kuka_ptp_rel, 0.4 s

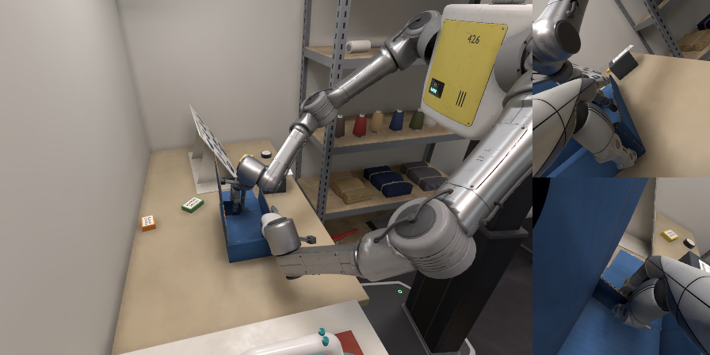R joints 50 18 -76 58 31 -84 146, 703 -169 35, 15 12 -98, 15 -98 -9, 0, tips 18 45 133, 25 60 137, 7 58 134, -11 49 130. L joints 44 32 -82 62 -36 30 73, 576 19 44, 7 -29 -96, -7 95 -29, 104, tips 12 -12 135, 29 -156 103, 8 -110 140, -12 -74 135. Torso joints 914. Base. Camera 643 725 700, -6 -86 -51, -100 7 0

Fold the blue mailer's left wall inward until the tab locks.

L: GRIP(94.3)
L: SET_middle({middle_x -1.1, middle_y 12.3, middle_z 0.8})
